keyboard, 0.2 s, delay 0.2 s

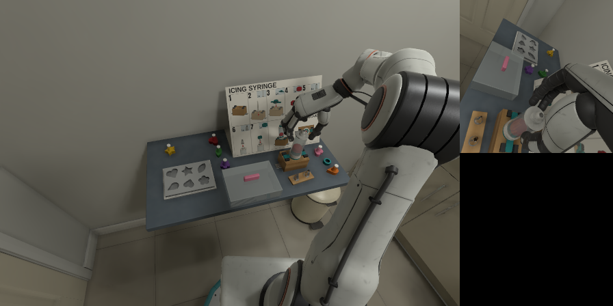R 268 546 552, 0 100 0, -100 0 6, 53, tips 21 30 177, 34 104 178, 9 104 178, -14 57 94, -31 55 85. Base. Head 2 50. Camera 719, 0 76 65, 100 0 0

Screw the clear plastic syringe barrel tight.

> x11 thumb 0 6 0 index 0 -7 0 middle 0 -6 0
